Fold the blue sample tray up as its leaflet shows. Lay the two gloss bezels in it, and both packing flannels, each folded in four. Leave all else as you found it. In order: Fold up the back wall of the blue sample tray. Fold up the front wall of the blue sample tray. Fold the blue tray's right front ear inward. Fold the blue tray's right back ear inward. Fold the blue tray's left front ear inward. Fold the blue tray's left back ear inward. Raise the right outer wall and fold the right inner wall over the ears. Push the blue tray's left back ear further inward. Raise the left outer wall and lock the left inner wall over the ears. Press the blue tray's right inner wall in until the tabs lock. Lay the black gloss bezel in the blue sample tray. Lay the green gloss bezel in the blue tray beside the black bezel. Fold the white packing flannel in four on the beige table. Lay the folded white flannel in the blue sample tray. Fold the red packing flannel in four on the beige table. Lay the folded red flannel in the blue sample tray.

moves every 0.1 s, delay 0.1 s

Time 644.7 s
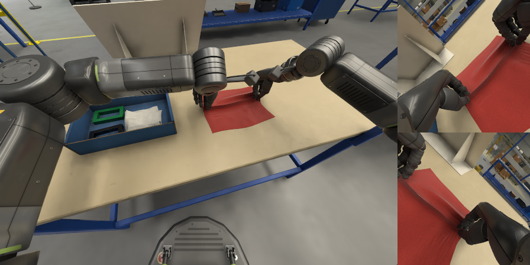C555 R556588355499600502457498590000t515537624i521549625m505548625r487547622l472549610e616556273 L508587340500600502501502400000t514463625i521449626m504449626r488453622l472451610e430540296 E500539

R499484499 L499485499
R499489499 L500490500
L500495499
R499498499
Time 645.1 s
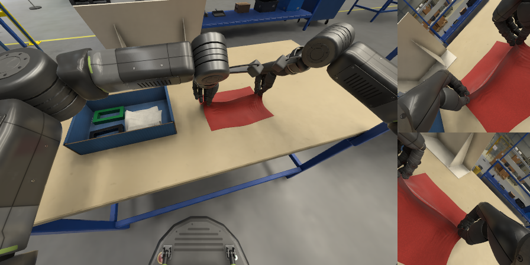C555 R556583355499600502457498590000t515537624i521549625m505548625r487547622l472549610e616554274 L508582341500600502501502400000t514463625i521449626m504449626r488453622l472451610e431537296 E500539

hold
hold
R499492499501500500500 L499492499501500500500
R499484499502500501500 L498484499502500500500
R499476499503500501500 L498476499503500500500
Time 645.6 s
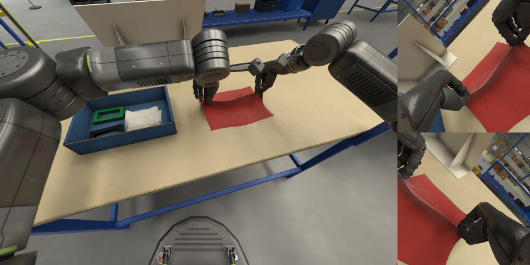C555 R556581355499600502457498590000t515537624i521549625m505548625r487547622l472549610e616554274 L508580341500600503501503400000t514463625i521449626m504449626r488453622l472451610e431537296 E500539

R499473499503499501500 L498474498503500500500e500485497
R498472499503499501500 L499472499504501500500
R498471500503500502500 L498471500504501500500
R497471501503500502500 L497471501503500499500
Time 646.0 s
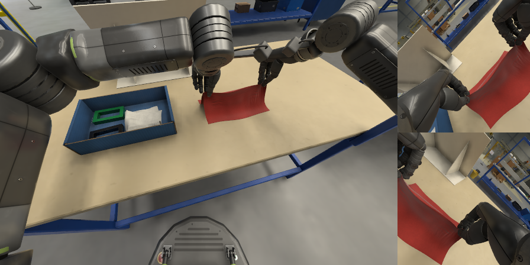C555 R556572355497600506456493590000t515537624i521549625m505548625r487547622l472549610e616551274 L508571341499600507501507400000t514462625i521448626m504449626r487453622l472451610e431531295 E500539

R496472502503500501500e497489503 L495472502503500499500
R495472503504499501500 L493473504503500500500
R494473505503500501500 L492474506504500500500
R492475508503500502500t504529487 L490476510504500500500
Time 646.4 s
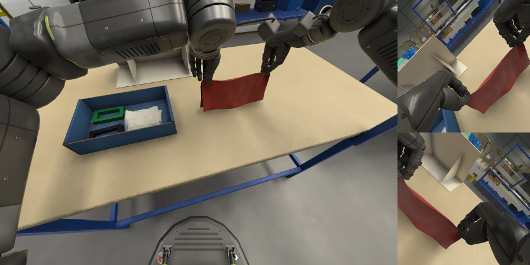C555 R555561357495599511456488589000t515537624i521549625m505548625r487547622l472549610e615547275 L506560342500599511501511401000t514462625i521448626m504449626r488453622l472451610e430527293 E500539

R490477511503500502500 L488479513504500500500
R488481514504499501500 L486483516504500500500e492494496
R486485517504499501500 L485487518504500500500
R485490520504500501500 L484492520504501500500
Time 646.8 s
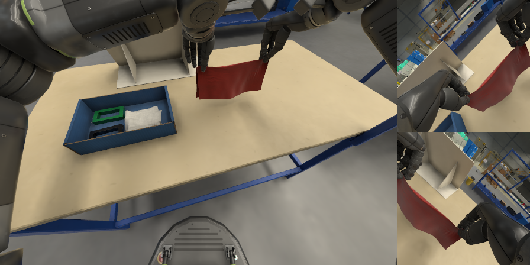C555 R551554362493599515456484588000t515537624i521549625m505548625r487547622l472549610e611545279 L502553348500599516501516401000t514462625i521448626m504449626r488453622l472451610e428524292 E500539

R486495521503500502500 L484497520503501500500
R488498518 L487499518503500499500
R491499513502500501500 L491499513
R495499506 L495499506502500500500
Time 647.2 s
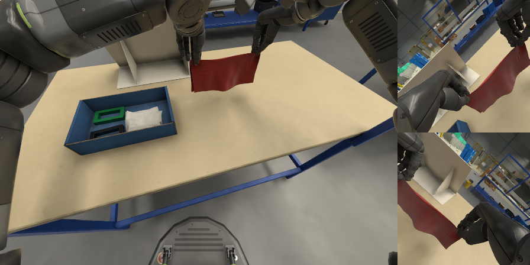C555 R546552370491598517456481588000t515537624i521549625m505548625r487547622l472549610e605544284 L497552356500598520500520402000t514462625i521448626m504449626r488453622l472451610e425525291 E500539

R498499501
R500499499501500500500
hold
hold
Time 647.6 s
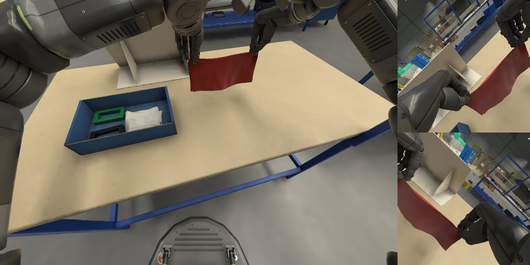C555 R545552371491598519456479587000t515537624i521549625m505548625r487547622l472549610e603544285 L496552357500598521500521402000t514462625i521448626m504449626r487453622l472451610e424526292 E500539

hold
L499499499
hold
hold
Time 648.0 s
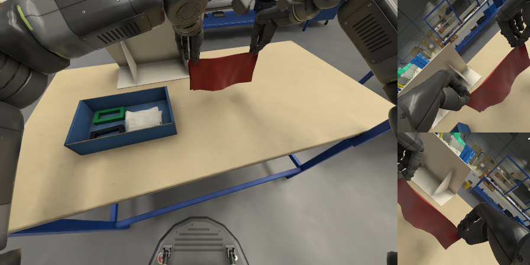C555 R545552371491598519456479587000t515537624i521549625m505548625r487547622l472549610e603544285 L496552357500598521500521402000t514462625i521448626m504449626r488453622l472451610e424526292 E500539

hold
hold
hold
hold
